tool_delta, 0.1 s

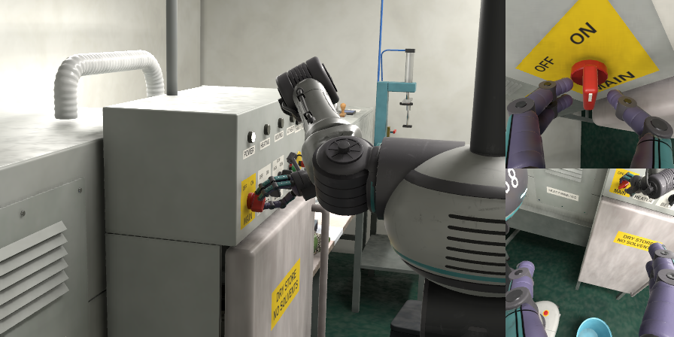R 447 238 1089, -92 34 20, 11 -28 95, 83, tips 0 -50 96, 8 49 97, -8 49 97. L 26 318 1306, -90 41 -11, 26 73 64, 26, tips 0 19 96, 8 -18 97, -8 -18 97. Camera 1512, 0 19 98, 100 -2 0

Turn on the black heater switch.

R500500500 L500501485498501495501t500500499i500499500m500500500
